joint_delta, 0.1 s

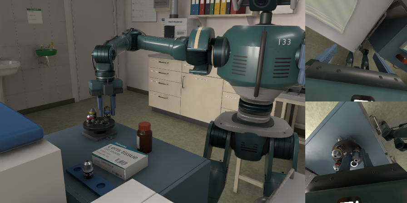R joints 65 104 -70 116 93 -84 146, 299 -489 72, 1 0 -100, -72 69 -1, 31. L joints 126 27 -105 80 -59 98 -129, 484 133 284, 0 0 -100, 0 -100 0, 110. Torso joints 429. Base. Camera 1029 -10 381, -88 -36 -30, -38 92 0

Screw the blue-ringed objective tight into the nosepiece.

R493502504503498505305507 B500500500
